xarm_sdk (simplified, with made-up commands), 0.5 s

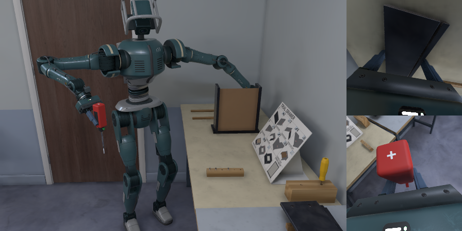R 391 -398 290, 68 25 -69, 34 -94 -1, 42. L 176 751 17, -27 15 -95, -50 -87 0, 95. Base. Camera 1689 -789 829, -80 48 -36, 52 85 -1
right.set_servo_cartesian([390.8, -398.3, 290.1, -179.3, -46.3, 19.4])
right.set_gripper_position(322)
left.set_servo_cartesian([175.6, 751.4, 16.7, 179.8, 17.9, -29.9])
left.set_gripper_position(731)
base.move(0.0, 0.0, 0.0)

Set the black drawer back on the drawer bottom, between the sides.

right.set_servo_cartesian([390.5, -398.1, 291.0, -179.3, -46.4, 19.4])
right.set_gripper_position(247)
left.set_servo_cartesian([176.8, 751.3, 84.7, 179.8, 17.9, -29.9])
left.set_gripper_position(655)
base.move(0.0, 0.1, 0.0)
